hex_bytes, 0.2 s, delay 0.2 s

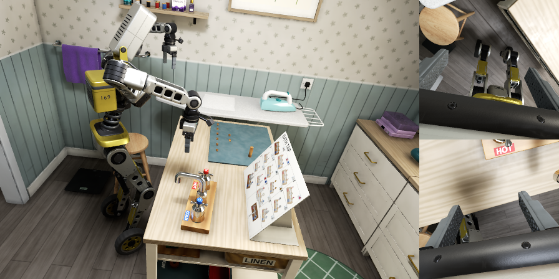R -17 639 961, 1 100 -1, -13 -1 -99, 80. L -194 509 1637, 0 100 0, 54 0 -84, 110. Base. Camera 852, 6 53 84, 99 -11 0

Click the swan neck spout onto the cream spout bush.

800800800800800800457800800800800800800000800800800
